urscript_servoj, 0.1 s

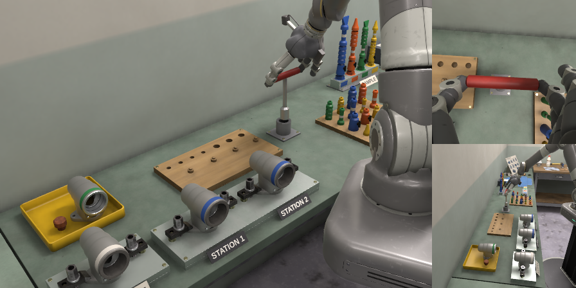R joints 64 26 6 105 26 30 19, 462 -517 1032, 47 -23 -85, -40 -92 3, 113, tips 0 -71 176, 30 96 176, 0 65 178, -30 95 176. Torso joints 777. Camera 28 748 1567, 42 -76 -50, -89 -46 -5
servoj([1.1200, 0.4502, 0.1094, 1.8355, 0.4617, 0.5191, 0.3249])
rq_move(66)
set_thumb([0.000, -0.071, 0.176])
set_index([0.030, 0.096, 0.176])
set_middle([0.000, 0.065, 0.178])
set_ring([-0.030, 0.095, 0.176])
set_torso([0.777])

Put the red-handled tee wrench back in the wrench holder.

servoj([1.1579, 0.4531, 0.1491, 1.8582, 0.5187, 0.4780, 0.2794])
rq_move(90)
set_thumb([0.000, -0.041, 0.176])
set_index([0.030, 0.095, 0.176])
set_middle([0.000, 0.021, 0.173])
